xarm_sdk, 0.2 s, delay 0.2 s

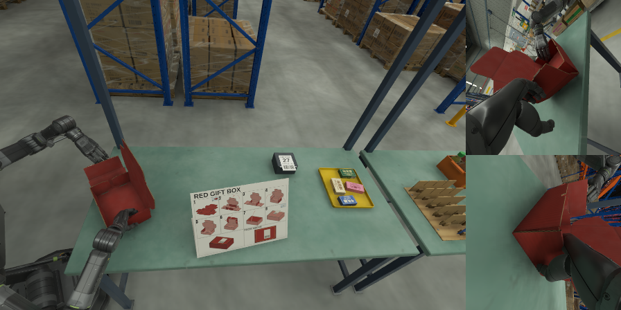R 532 -185 25, 61 7 -79, -6 100 5, 3, tips 15 38 124, 20 57 123, 4 57 125, -12 58 121, -28 58 109. L 492 181 113, 35 -12 -93, -16 97 -19, 53, tips 15 -14 124, 21 -80 125, 5 -84 125, -12 -81 122, -28 -83 109. Base. Camera 539 -802 1014, 45 54 -71, 82 -56 9
right.set_servo_cartesian([532.4, -185.0, 25.3, 176.5, 38.0, -178.9])
right.set_gripper_position(30)
right.move_thumb(15.1, 38.5, 123.7)
right.move_index(20.5, 56.6, 123.2)
right.move_middle(4.3, 57.1, 125.4)
right.move_ring(-12.4, 57.9, 121.3)
right.move_little(-27.5, 58.4, 109.1)
left.set_servo_cartesian([492.2, 181.0, 112.9, -168.6, 18.5, -167.1])
left.set_gripper_position(472)
left.move_thumb(15.0, -13.6, 123.8)
left.move_index(21.3, -80.3, 125.3)
left.move_middle(4.5, -83.6, 125.1)
left.move_ring(-12.3, -80.9, 122.1)
left.move_little(-27.8, -83.2, 109.4)
base.move(0.0, 0.0, 0.0)

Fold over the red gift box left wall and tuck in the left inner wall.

right.set_servo_cartesian([532.5, -184.7, 22.3, 176.2, 38.6, -179.3])
right.set_gripper_position(0)
right.move_thumb(19.1, 75.4, 102.7)
right.move_index(20.2, 42.3, 117.0)
right.move_middle(4.6, 44.0, 119.0)
right.move_ring(-11.7, 52.2, 119.1)
right.move_little(-26.9, 55.9, 108.4)
left.set_servo_cartesian([496.7, 103.0, 127.1, -167.6, 26.0, -167.2])
left.set_gripper_position(572)
left.move_thumb(15.0, -6.7, 124.4)
left.move_index(21.3, -86.7, 125.3)
left.move_middle(4.3, -92.1, 124.6)
left.move_ring(-12.3, -87.3, 121.6)
left.move_little(-27.8, -87.8, 109.4)
base.move(0.0, -0.1, 0.0)
